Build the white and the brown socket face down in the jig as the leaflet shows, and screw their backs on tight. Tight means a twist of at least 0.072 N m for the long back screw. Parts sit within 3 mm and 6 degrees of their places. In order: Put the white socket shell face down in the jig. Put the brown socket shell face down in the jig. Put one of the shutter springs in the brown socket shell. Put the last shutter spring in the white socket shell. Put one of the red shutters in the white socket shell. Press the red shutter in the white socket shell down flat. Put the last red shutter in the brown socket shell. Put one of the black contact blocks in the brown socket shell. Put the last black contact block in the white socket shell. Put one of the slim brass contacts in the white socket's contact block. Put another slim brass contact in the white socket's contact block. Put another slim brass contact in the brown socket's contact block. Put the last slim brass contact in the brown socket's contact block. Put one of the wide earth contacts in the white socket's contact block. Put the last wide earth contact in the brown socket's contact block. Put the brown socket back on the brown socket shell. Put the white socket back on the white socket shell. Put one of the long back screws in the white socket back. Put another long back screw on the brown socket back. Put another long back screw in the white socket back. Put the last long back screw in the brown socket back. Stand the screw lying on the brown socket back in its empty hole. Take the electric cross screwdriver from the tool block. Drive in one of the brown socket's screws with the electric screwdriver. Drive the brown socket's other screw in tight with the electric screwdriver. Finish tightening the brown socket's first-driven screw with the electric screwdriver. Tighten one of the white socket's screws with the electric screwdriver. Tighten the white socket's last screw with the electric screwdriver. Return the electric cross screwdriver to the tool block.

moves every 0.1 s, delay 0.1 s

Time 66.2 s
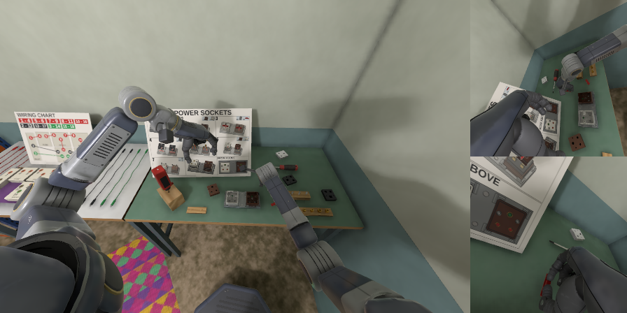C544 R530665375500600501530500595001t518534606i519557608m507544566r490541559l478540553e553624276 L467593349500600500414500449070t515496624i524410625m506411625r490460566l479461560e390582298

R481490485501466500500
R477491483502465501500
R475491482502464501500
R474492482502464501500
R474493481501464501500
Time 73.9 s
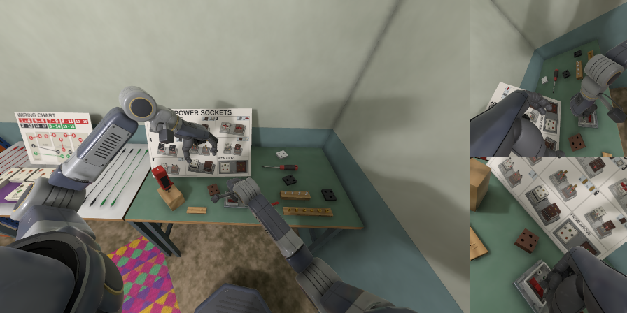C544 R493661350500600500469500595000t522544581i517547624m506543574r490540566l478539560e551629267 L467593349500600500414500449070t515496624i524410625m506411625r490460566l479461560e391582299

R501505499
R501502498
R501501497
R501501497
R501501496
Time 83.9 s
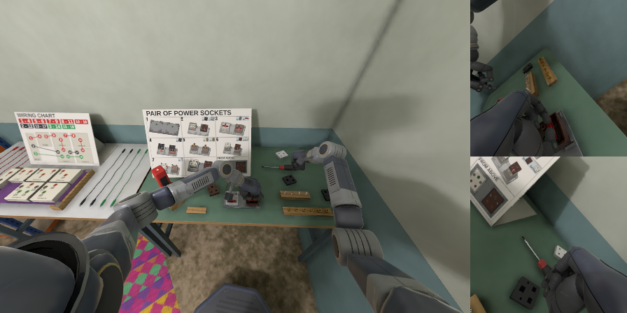C544 R569648382500600500466500594000t522544581i517547624m506543574r490540566l478539560e573614284 L516664348509600500400509503001t518465607i519443608m506456566r490459559l479459553e423609306

L501502499
L501506499500499500500
L500508499
L500508499
L500505499
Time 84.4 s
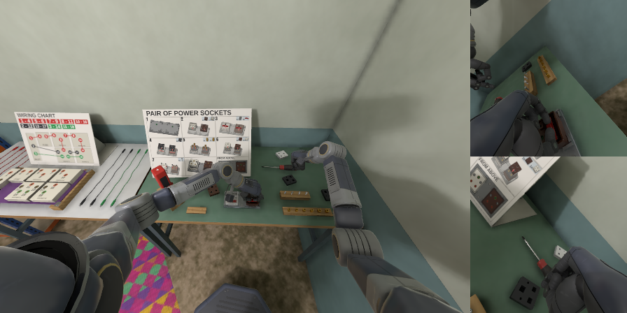C544 R569648382500600500466500594000t522544581i517547624m506543574r490540566l478539560e573614284 L516666348509600500400509502001t518465607i519443608m506456566r490459559l479459553e424610306

hold
hold
Lt500498499i500502499
Lt500501500i500501500
Lt500502500i500498500
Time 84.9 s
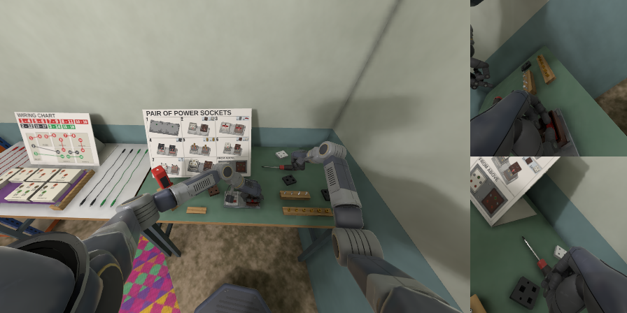C544 R569648382500600500466500594000t522544581i517547624m506543574r490540566l478539560e573614284 L516667348509600500400509502001t518465607i519443608m506456566r490459559l479459553e425610306

Lt500503500i500497500
Lt500503501
Lt500502501
L499496499t500502501
L499490499
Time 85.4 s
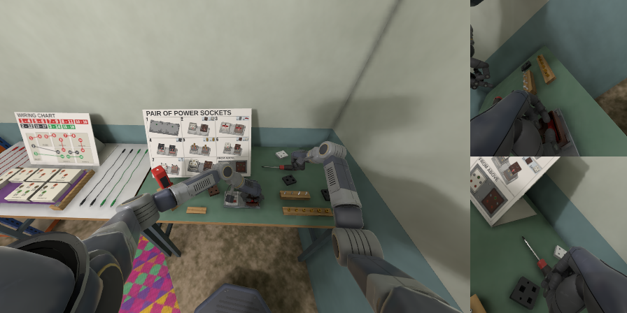C544 R569648382500600500466500594000t522544581i517547624m506543574r490540566l478539560e573614284 L516667348509600500400509502004t518467606i519440608m506456566r490459559l479459553e425610306

L500482499t500499500i500499500m500500502r500500502l500501501
L500475499m500501505l500502503e495489508
L500479499i499499499m500501505
L500490499m500500505r500500502l501501503
L500497499m500500503
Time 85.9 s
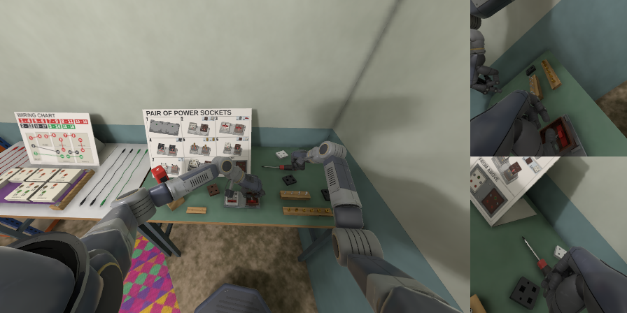C544 R569648382500600500466500594000t522544581i517547624m506543574r490540566l478539560e573614284 L516658348509600500400509502004t518467607i518439608m506457571r490459561l478461556e422606308

Lr500500502l500500502
Li500501500m500500501r500500502l500500502
Rt499500502i499504501m500500501 Lr500500502
Rt499498516i499518504m499501511 Lr500500502
Rt497482537i500537504m499511531 Ll500500501
Rt495454540i505549501m499539546 Lt499500500r500501501
Rt496450524i504539497m501558536l501500500
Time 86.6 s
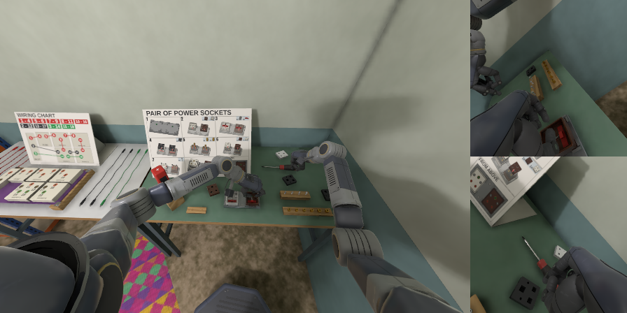C544 R569648382500600500466500594000t520541600i517563628m505545589r490540566l478539560e573614284 L516658348509600500400509502004t518467607i518439608m506457574r490459565l479461559e422606308

Ri505524496m501549516
Rt499483498i504512497m501523502
Ri503507498m501509499
hold
hold
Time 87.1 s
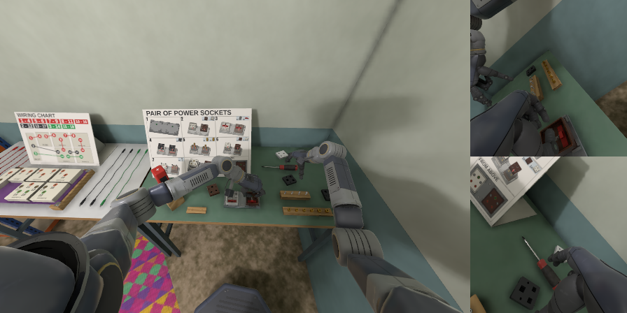C544 R569648382500600500466500594096t515489623i524605625m506604625r490540566l479539560e573614284 L516658348509600500400509502004t517467607i518439608m506457574r490460566l479461560e422606308

R499513499t500508501i500492501m500490500 L487495496500498501500
R499527499t500516501i500488501m500487500 L474491493500495501500
R499531498t500515501i500487500m500487500 L463488490500492501500
R499527498t500502500i499500500m500499500 L456486488500491501500e464501475
R499516499t500506500i500497500m500495500r500500498l500501498 L453486488500490502500e464499472
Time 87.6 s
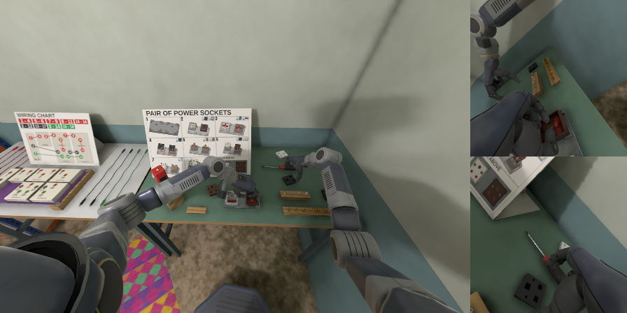C544 R569657382500600500465500594076t515502624i524593625m507594625r490540566l479539560e572615282 L506654346508600500400508495004t517467607i518439608m506457574r490460566l479461560e413607302

R500505499t500503500i500498500m500499500r500500499l500501500 L453486488499490502500e467499470
Rt500508500i500495500m500496500r500500499l500500499 L453487487499490502500e470499468
Rt500506500i500497500m500498500r500500497l501500497 L452488488499490502500e473498466
Rt500501500i500499500m500499500r500500501l501500500 L452489488499490502500e476497465
Rt500496500i500499500m500499500 L452490488499490502500e478496464
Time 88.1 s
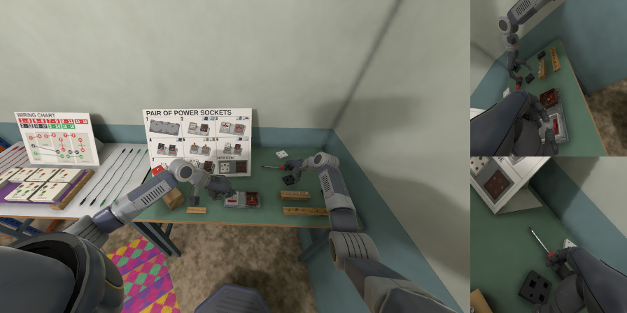C544 R569661382500600500465500594066t515509625i524590626m507590625r490540564l478539558e572616282 L481647340505600501403505476004t517467607i518439608m506457574r490460566l479461560e396607284

Ri500499500m500499500l500500502 L452490488499490502500e481495464
L452490488499490502500e484494463
L452492488499490502500e487493463
L454493488499490502500
L461494490499492502500
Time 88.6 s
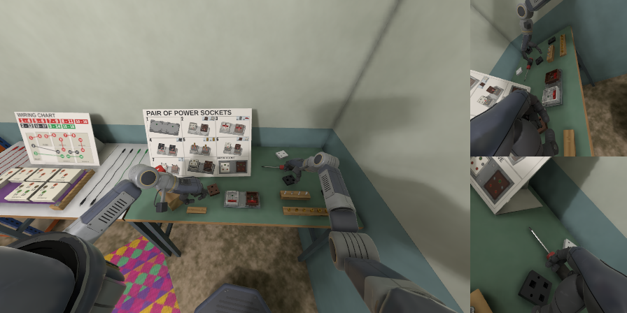C544 R569661383500600500466500594068t515505625i523588625m507589625r490540566l479539559e572616282 L454642334502600501409502458004t517467607i518439608m506457574r490460566l479461560e386605262

L471495492499494502500
L484497496
hold
hold
L501500499500500500500
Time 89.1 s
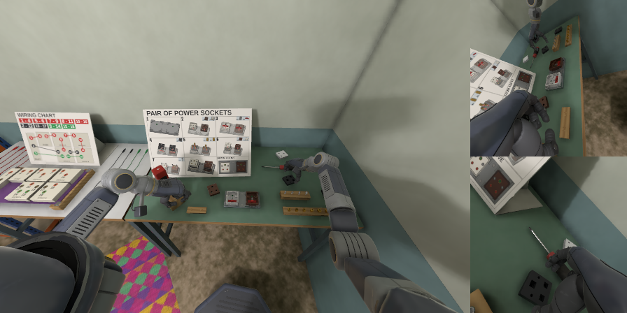C544 R569661383500600500466500594068t515505625i523588625m507589625r490540566l479539559e572616283 L441640331500600500414500449004t517467607i518439608m506457574r490460566l479461560e384603252

hold
hold
hold
L502499499
R501500499
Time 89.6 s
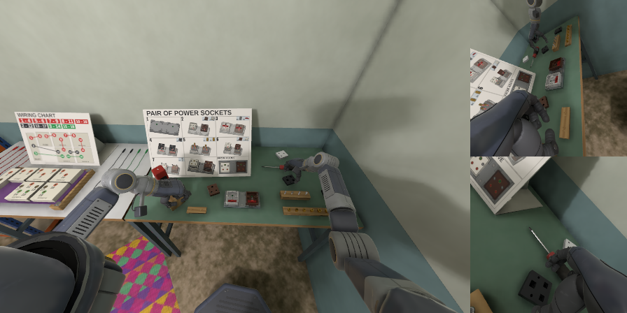C544 R569661383500600500466500594068t515505625i524588625m507589625r490540566l479539559e572616282 L441640331500600500414500449004t517467607i518439608m506457574r490460566l479461560e384603252

hold
hold
hold
R500506499
R500514500500499500500
R500517500
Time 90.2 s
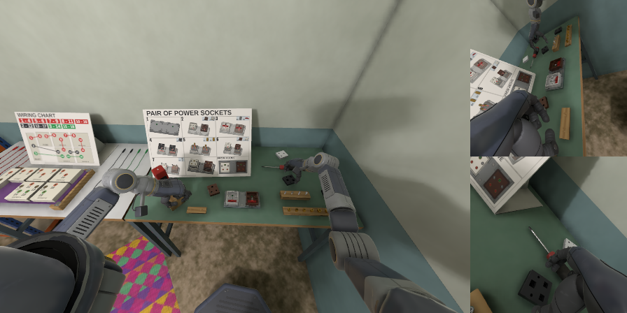C544 R569663383500600500466500594068t515505625i524588625m507589625r490540566l479539559e572616282 L442640331500600500414500449004t517467607i518439608m506457574r490460566l479461560e384603252

R500515499
R500509499
hold
R500499499
Rt500504500i500496500m500496500
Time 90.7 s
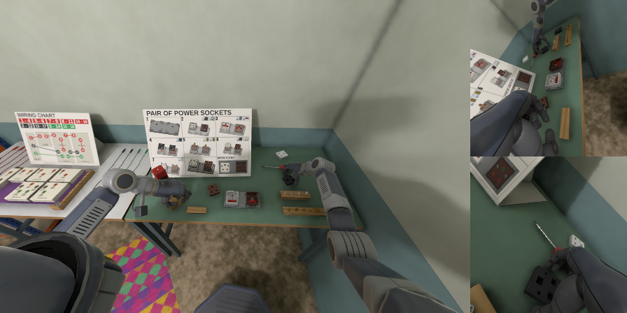C544 R569669383500600500465500594068t515505625i524588625m507589625r490540566l479539559e571616283 L441640331500600500414500449004t517467607i518439608m506457574r490460566l479461560e384603252

Rt500511500i500488500m500488500
Rt500511500i500488500m500488500
Rt500511500i500488500m500488500
Rt500501500i500499500m500495500
Rt500503499i500499499m500499499
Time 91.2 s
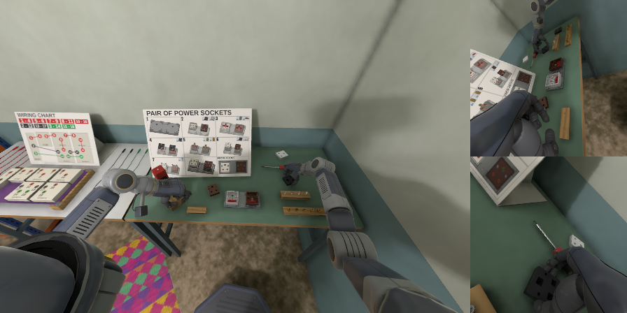C544 R569669383500600500465500594047t515514625i524576626m507576626r490540566l479539559e571616283 L442640331500600500414500449004t517467607i518439608m506457574r490460566l479461560e384603252

Rt500510499i500497499m500498499r500500497l500500498
Rt501515498i499494499m500496498l501500497
Rm499494498r500500497
Rt501515498i499491499m499492498r500500497l501501497
Rr500500497
Rm500492499r500500497l500500498
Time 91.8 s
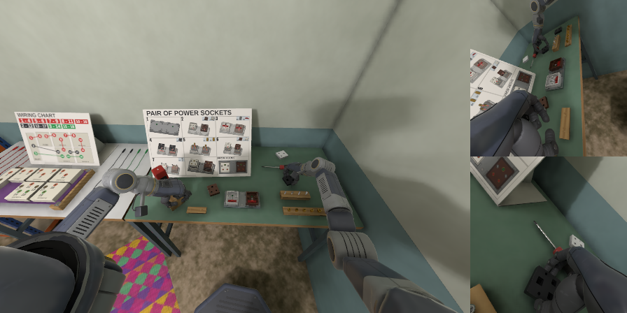C544 R569669383500600500465500594046t515515624i523577625m506577625r490540562l479540556e571616283 L441640331500600500414500449004t517467607i518439608m506457574r490460566l479461560e384603252

Rm500493499r500500497l500500498
R500497499
R500486499r500501498l500501498
R498475499500501500500
R491469499500507500500
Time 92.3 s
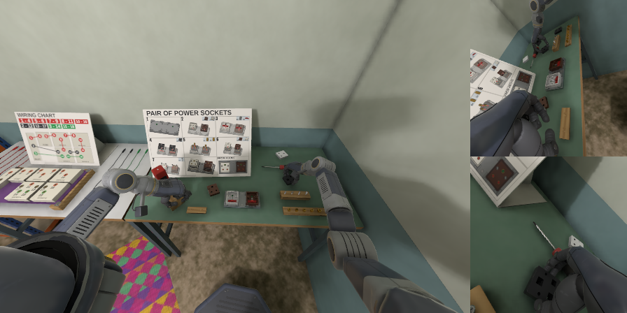C544 R569667383500600500465500594046t515515624i523576625m506576625r490540558l479540553e571616283 L441640331500600500414500449004t517467607i518439608m506457574r490460566l479461560e384603252

R483469500499515500500r499501499l500501499
R477473500499524500500
R474477501500532500500
R470480500500536500500r500501499
R468480499500537500500
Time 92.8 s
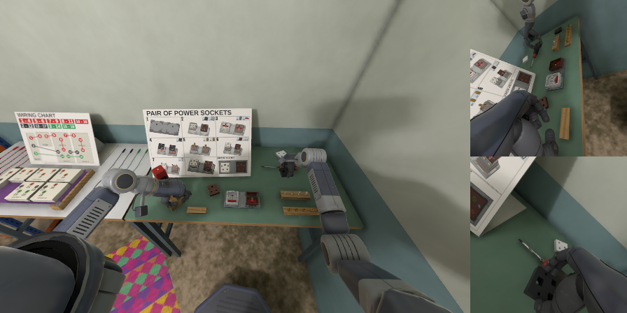C544 R559652383500600500499500600046t515515624i523576625m506576625r490542557l478542551e566618282 L442640331500600500414500449004t517467607i518439608m506457574r490460566l479461560e384603252

R467483494500537500500
R466487489500537500500
R466493482500537500500
R466497475500537499500e472491510
R467502468499537500500
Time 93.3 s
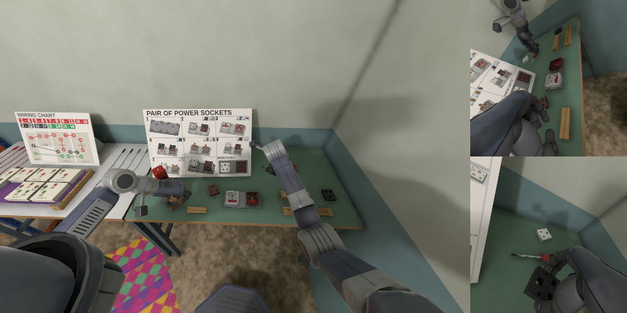C544 R543645380499600500558500582046t515515624i523576625m506576625r490542556l478542551e552616287 L442640331500600500414500449004t517467607i518439608m506457574r490460566l479461560e384603252

R467506464499536500500
R467509461499535500500
R468511460499534500500
R472516463498531500500
R478521470498526500500
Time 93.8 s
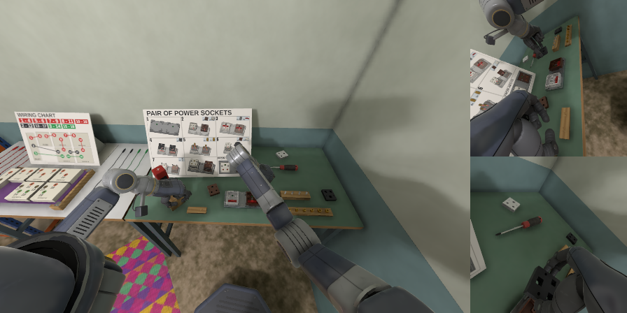C544 R523648360500600502598500521046t515515624i523576625m506576625r490542556l478542551e536614287 L442640331500600500414500449004t517467607i518439608m506457574r490460566l479461560e384603252

R487525481498515500500
R495526491499505501500
R500517496
hold
hold
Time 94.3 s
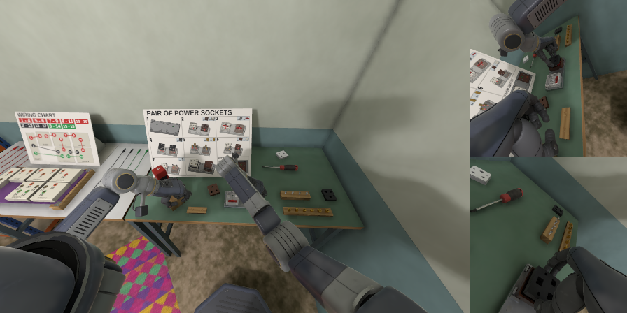C544 R517660352500600500600500497046t515515624i523576625m506576625r490542556l478542551e529614285 L442640331500600500414500449004t517467607i518439608m506457574r490460566l479461560e385603252

hold
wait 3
R501499500
hold
R501499499
hold
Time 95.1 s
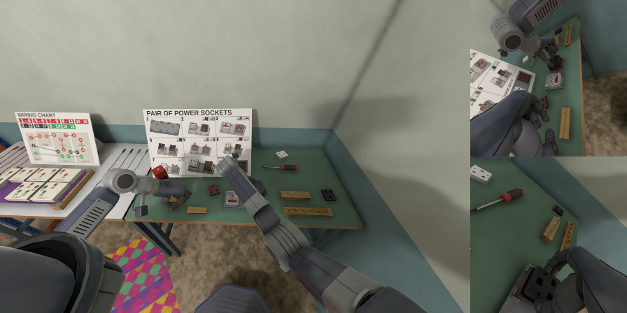C544 R517660352500600500600500497046t515515624i523576625m506576625r490542556l478542551e529613286 L442640331500600500414500449004t517467607i518439608m506457574r490460566l479461560e384603252

hold
R501501499502500501500
R501502499504499503500
R502502499504499503500
R502502498503500503500
R501502498
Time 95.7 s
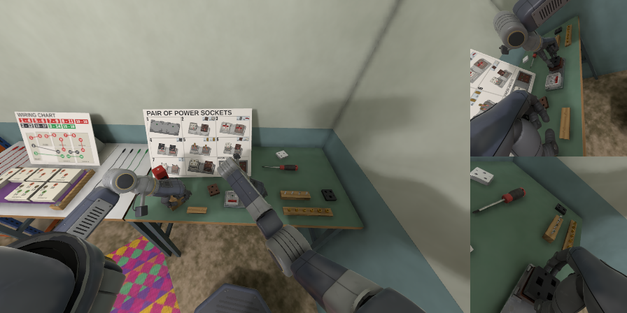C544 R517661352496600505600504498046t515515624i523576625m506576625r490542556l478542551e531616284 L442640331500600500414500449004t517467607i518439608m506457574r490460566l479461560e384603252

hold
R501500498
R502500498
R502500498
R501500498499500499500
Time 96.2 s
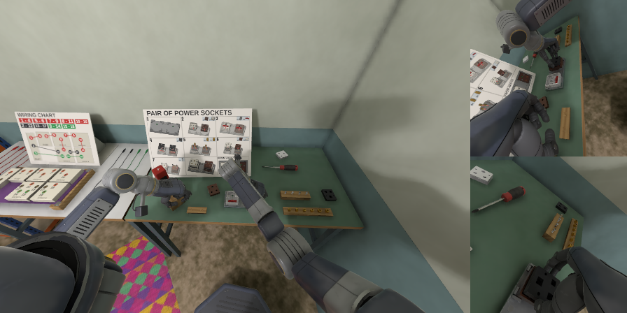C544 R517661352495600505600505498046t515515624i523576625m506576625r490542556l478542551e532617283 L442640331500600500414500449004t517467607i518439608m506457574r490460566l479461560e385603252

R501500499498500498500
R500500499497500497500t499515498r500501499
R500501499497500497500
R500502500498500498500
R500502500499500499500
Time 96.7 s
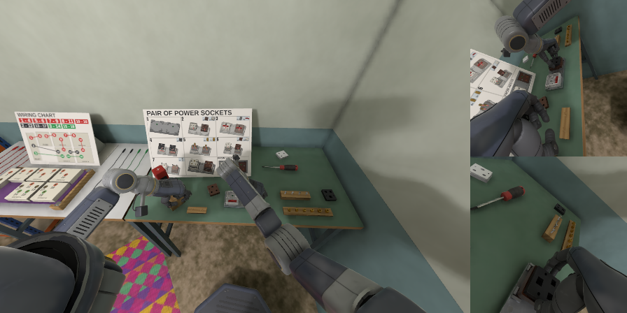C544 R517662352499600501600501498046t515515624i523576625m506576625r490543556l478542551e530615284 L442641331500600500414500449004t517467607i518439608m506457574r490460566l479461560e385603252

R500502499499500499500
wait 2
Rt500511499i500494500m500494499
Rt500504500i500498500m500498500
Rt500499500i500501500m500501500
Rt500498500i500502500m500502500
Rt500497500i500503500m500503500
Rt500496500i500504500m500504500
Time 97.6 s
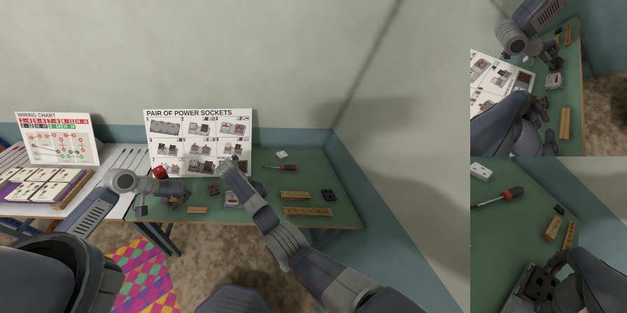C544 R517663352501600500600499498050t515513625i524578626m506578625r490543556l478542551e529613286 L442640331500600500414500449004t517467607i518439608m506457574r490460566l479461560e384604252

Rt500495500i500507500m500506500r500498504l501498502
Rt500497500i500505500l501497503
Rt500499500r500498507l500498505
Rt500501500
R500497499r500500502l500500502
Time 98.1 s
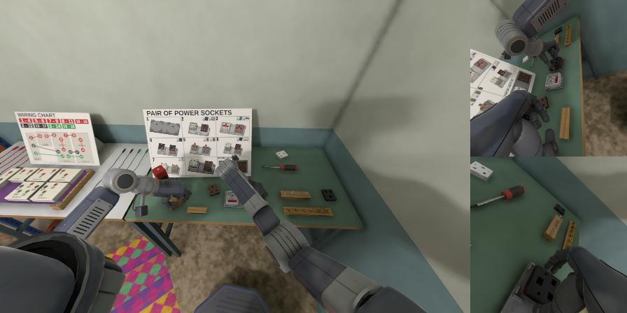C544 R517663352501600500600499498061t515508625i524585626m506584625r490541560l479539555e529614285 L442640331500600500414500449004t517467607i518439608m506457574r490460566l479461560e384603252

R500487499r500500502l501500502
R503475500t500496500i500504500m500504500r500500502
R513466504l500500502
R524465509r500500502l500500502
R535475513500499500500
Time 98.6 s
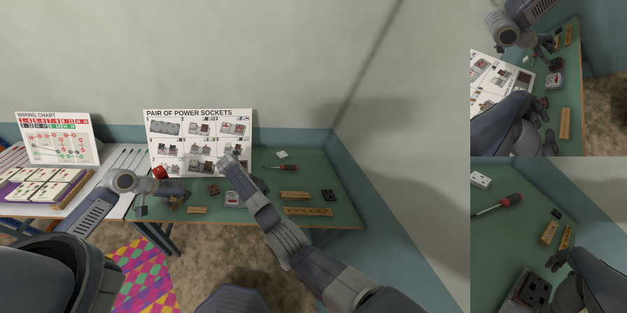C544 R519654353501600500600499498066t515506625i524588626m506587625r490540565l479539558e531613287 L442640331500600500414500449004t517467607i518439608m506457574r490460566l479461560e385603252

R544486517
R548493519
R548495519
R548496516500499500500
R549497514
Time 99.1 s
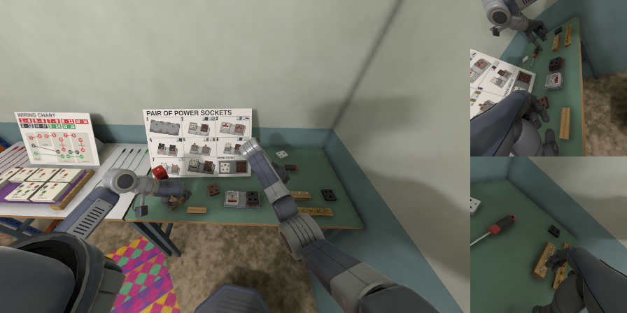C544 R541646363500600500600500499068t515505625i524588626m506588625r490540566l479539560e541611291 L442640331500600500414500449004t517467607i518439608m506457574r490460566l479461560e384604252

R550498511
R551498508501499500500
R551499504
R551501499
R551502494
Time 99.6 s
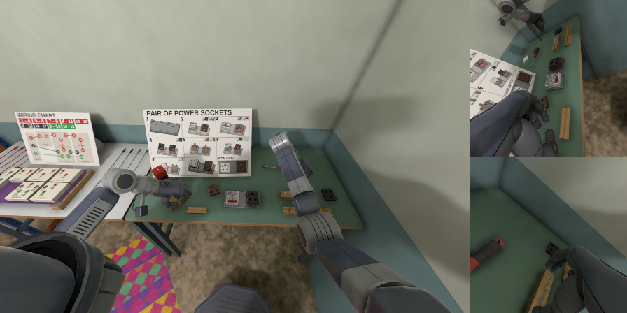C544 R569645369500600500600500500068t515505625i524588626m506588625r490540566l479539560e553610292 L442640331500600500414500449004t517467607i518439608m506457574r490460566l479461560e384604252

R551502491500499500500
R550503488
R549504485
R549507484
R546510485
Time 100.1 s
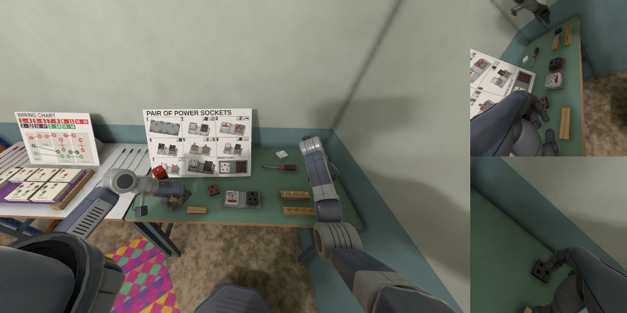C544 R596647364500600500600500501068t515505625i524588626m506588625r490540566l479539560e564614287 L441640331500600500414500449004t517467607i518439608m506457574r490460566l479461560e384604252

R536518488500499500500
R524525492
R512528495
R505526498
R501515499
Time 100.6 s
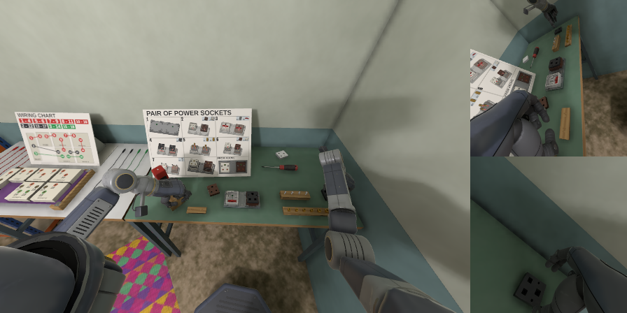C544 R613658359499600499600501502068t515505625i524588626m506588625r490540566l479539560e569617282 L441640331500600500414500449004t517467607i518439608m506457574r490460566l479461560e384604252

hold
hold
hold
R500507499501501500500
R499515500
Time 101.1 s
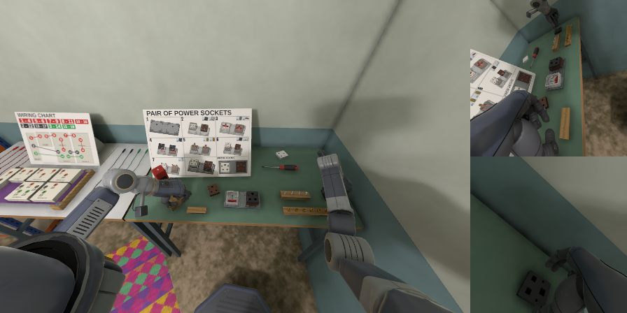C544 R613661359500600500600500502068t515505625i524588626m506588625r490540566l479539560e569618282 L441640331500600500414500449004t517467607i518439608m506457574r490460566l479461560e384603252

R499518500
R500515500
R500509499
hold
hold
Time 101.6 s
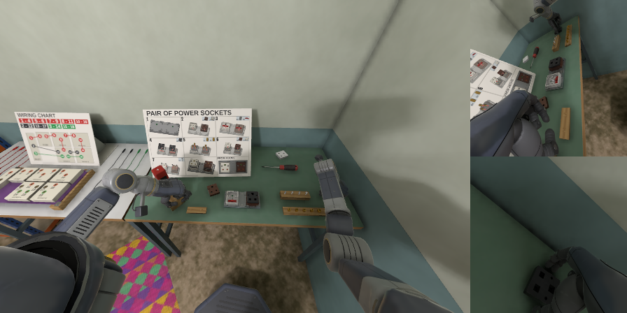C544 R613669360500600500600500501068t515505625i524588626m506588625r490540566l479539560e568618281 L441640331500600500414500449004t517467607i518439608m506457574r490460566l479461560e384603252

Rt500503500i500497500m500496500
Rt500511500i500489500m500488500
Rt500511500i500489500m500488500
Rt500510500i500489500m500488500
Rt500501500i500495500m500499500
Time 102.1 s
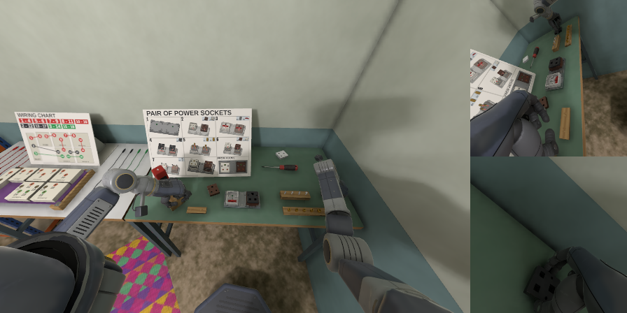C544 R613669360500600500600500502049t515514625i524578626m506578625r490540566l479539560e568618281 L441640331500600500414500449004t517467607i518439608m506457574r490460566l479461560e384603252

Ri500499500m500499500
Rt500508499i499498499m500497499r500500498l500500499
Rt501514498i499495499m500494498r500500497l501500497
Rt501515498i499494499m500493498r500500497
Rt501515498i500491499m500491498r500500497l501501497
